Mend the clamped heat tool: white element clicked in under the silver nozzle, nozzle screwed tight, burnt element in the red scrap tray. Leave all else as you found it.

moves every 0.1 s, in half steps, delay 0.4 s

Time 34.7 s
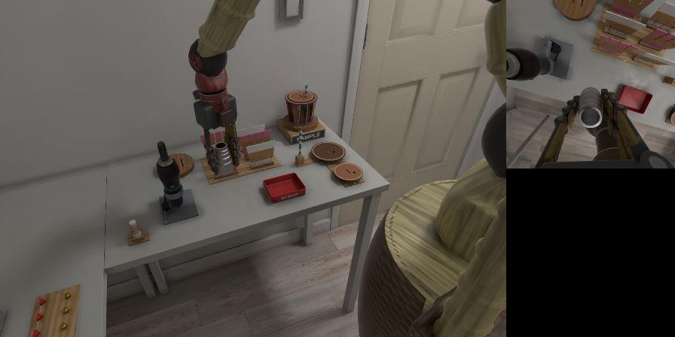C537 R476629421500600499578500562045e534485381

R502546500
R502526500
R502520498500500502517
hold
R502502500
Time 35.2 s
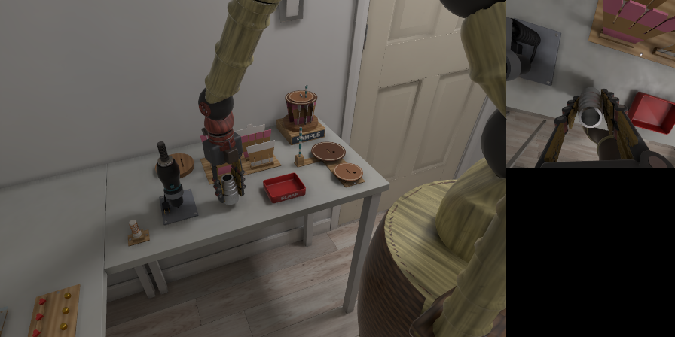C537 R477653421501600500579500561045e526498386

hold
hold
hold
hold
R504496499
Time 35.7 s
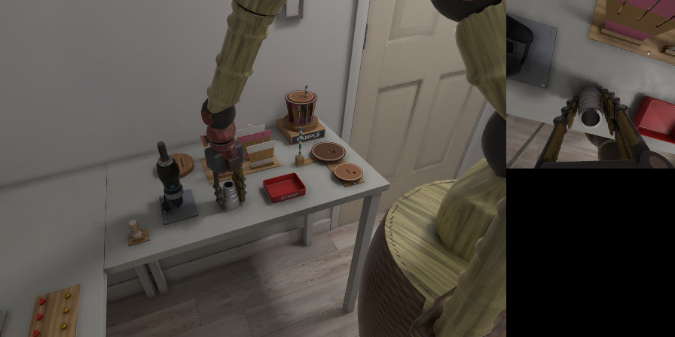C537 R477657421500600500579500561050e525500387

hold
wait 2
R502472498
R502444498
R500414500502500500500
R503400496502500500482
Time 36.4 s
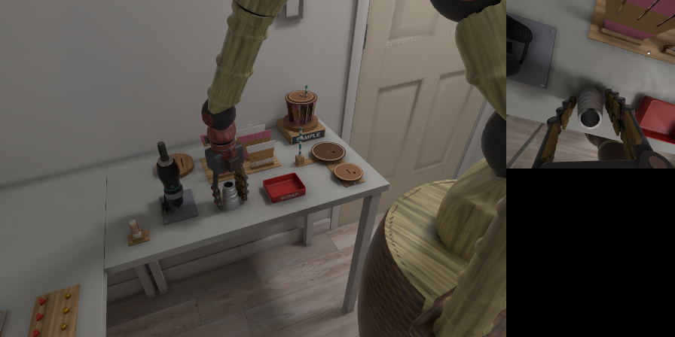C537 R477657421500600500579500561062e526500387

R494396489505502507500
R485406478510502512500
R475422464516500518500
R466434455521500523500
R462440454525502526500
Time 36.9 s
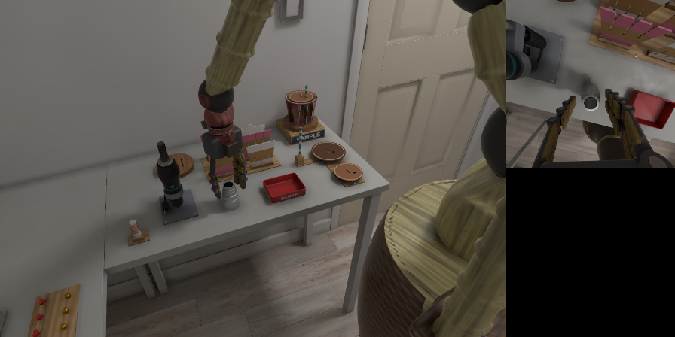C537 R477642421499600501579500561062e531490383

R458440458527502524500
R454440467529502524500
R449440474529502524500
R445440486529504522500
R442440496532504519500
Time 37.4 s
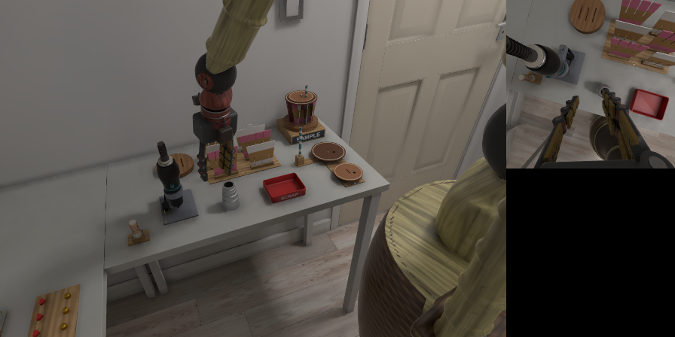C537 R470623412483597517579504561045e541475367

R441442504532504519500
R445444506532504517500
R456454508526504514500
R469466506519504509500
R485480504509502505500
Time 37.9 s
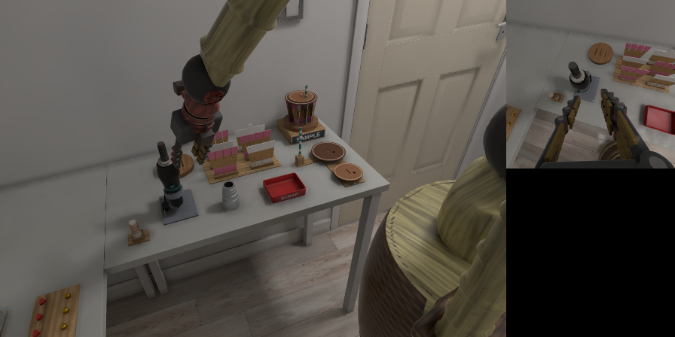C537 R454606407464582544580503560044e553480349

hold
hold
hold
R497508510500500500496
R489520519
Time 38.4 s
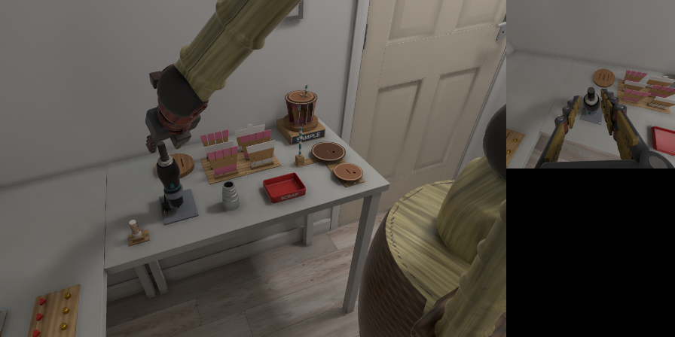C537 R445598408459570558582500558044e554485346

R486530526
R484530528
R488526525
R491518521
R496508512
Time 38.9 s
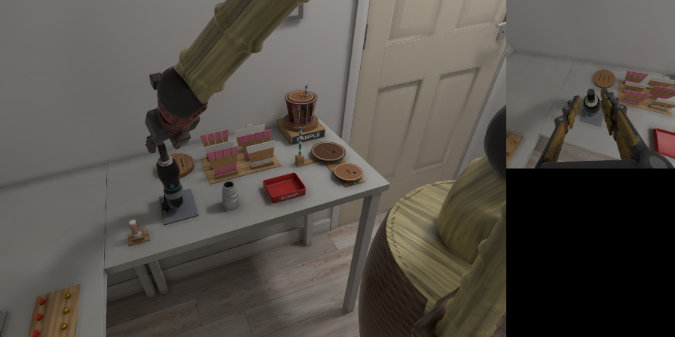C537 R443602410459570558582500558044e550488348

hold
hold
hold
R502496498500500500460
hold
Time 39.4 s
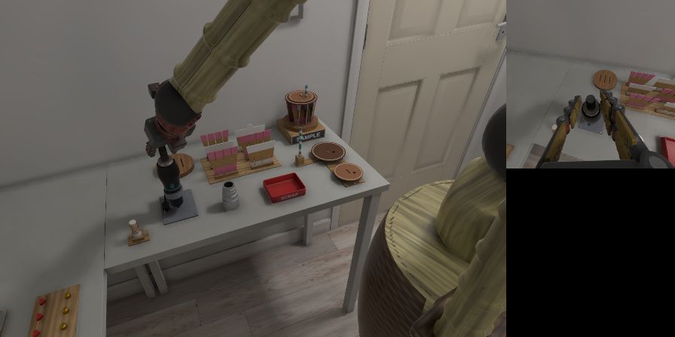C537 R440608416459570558582500558040e546492351

hold
hold
hold
hold
hold
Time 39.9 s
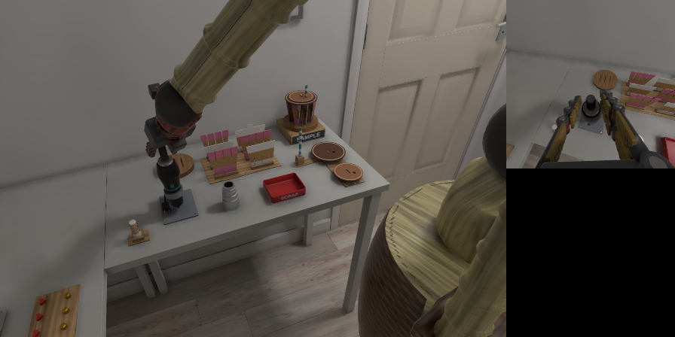C537 R440608416459570558582500558040e546492351

hold
hold
hold
hold
R504492499
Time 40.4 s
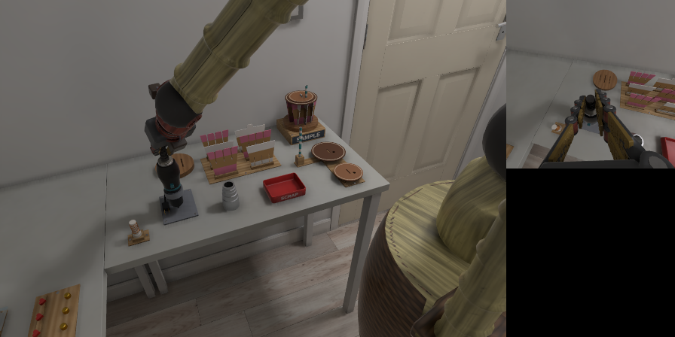C537 R440608416459570558582500558019e546492351

R505490497
R505486497
R505484495
R507488495
R506492499
R504490499
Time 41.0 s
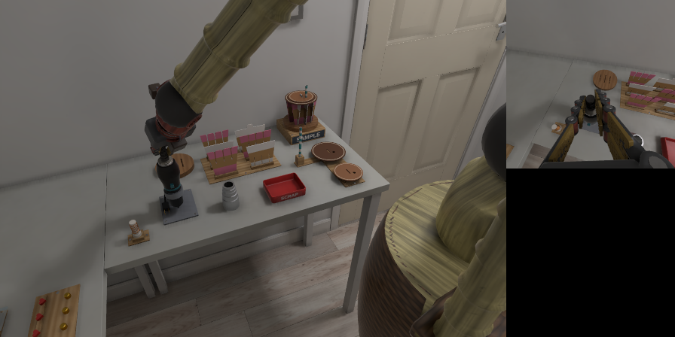C537 R440608416459570558582500558018e546492351

R504488499
hold
hold
R502496498
hold
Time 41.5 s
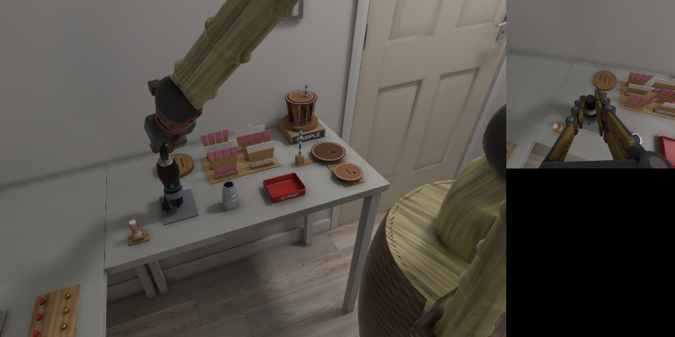C537 R440605415459570558582500558018e547490350

R504492499
R508476499
R514460502498500500500
R533470507493504495500
R555494512487506492500
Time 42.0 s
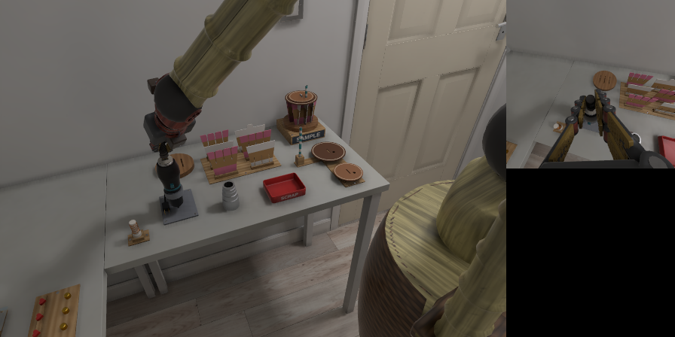C537 R440604415459570558582500558018e548490350

R578520519481510489500
R598530522478512487500
R608536524476512484500
R612538524474512482500
R612540524474514484500e498474542
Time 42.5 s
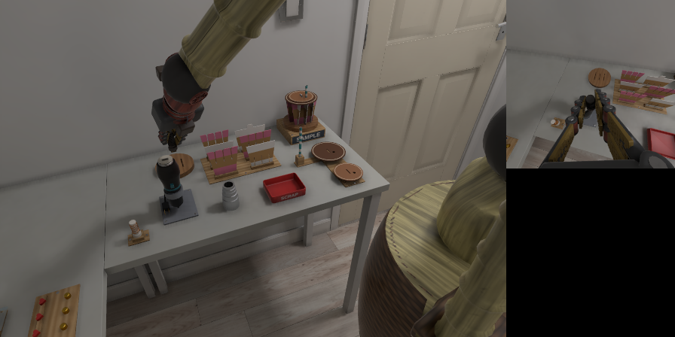C537 R448600417463575555583500556018e551483351

R612540524472514484500
R612538524472512486500
R612540524472512486500
R612538524474512486500e507504551
R610540522474512486500
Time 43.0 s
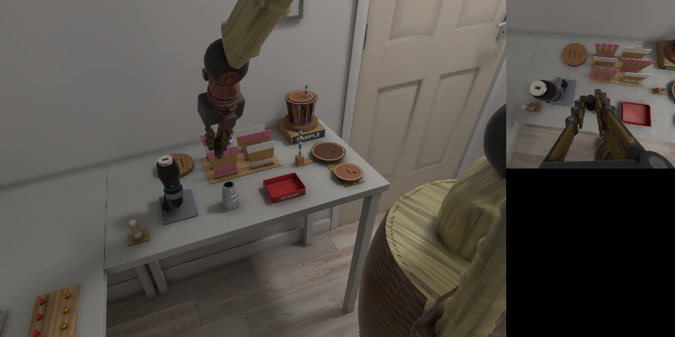C537 R476611423479590539589501546018e554474358

R604550519473512488500
R592564519477512491500
R570582516483508493500
R547590511489504494500
R526578504
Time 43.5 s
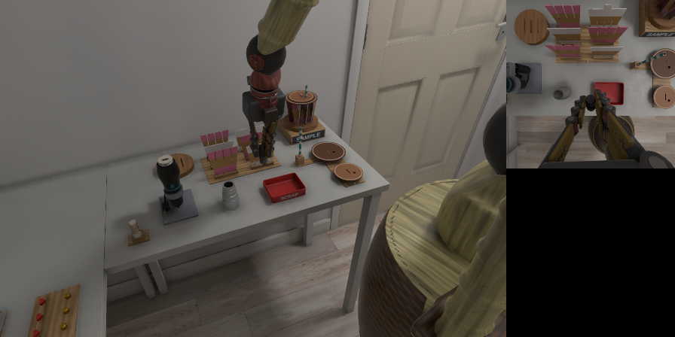C537 R504622430493598517593500536018e556471371

R510556499
R505526497
R503506496
hold
hold
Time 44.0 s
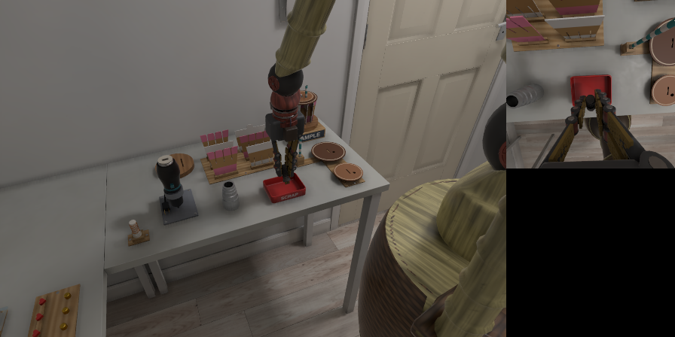C537 R517644433499600505595500531018e552484389

hold
hold
R502496502
R502496502500502500500
hold
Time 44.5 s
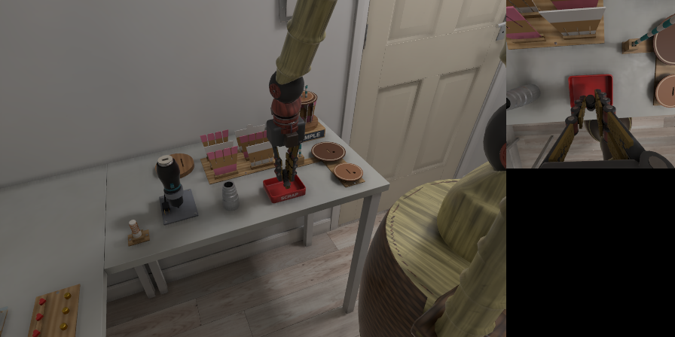C537 R517645433499600505595500531018e552484389

hold
R502514502
R501532504
R501540504
R501534504500500502522
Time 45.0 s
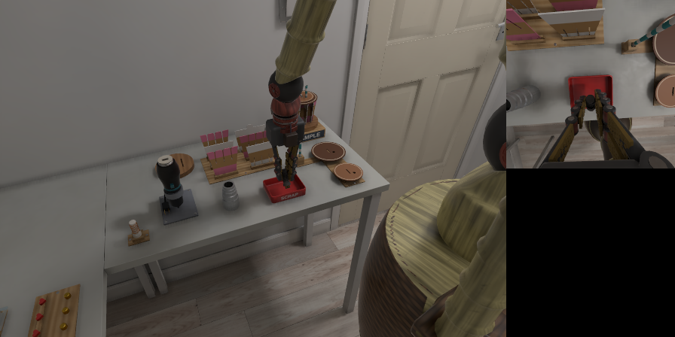C537 R517645433499600505595500530018e552485389

R504518501
R504504499
hold
hold
hold
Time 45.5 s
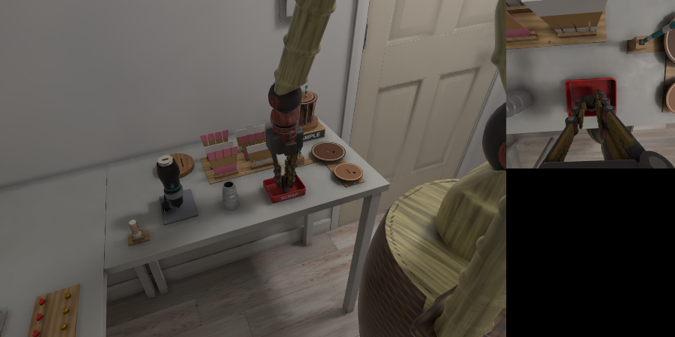C537 R516653434499600505595500530018e549490393

hold
R502496500
hold
hold
hold
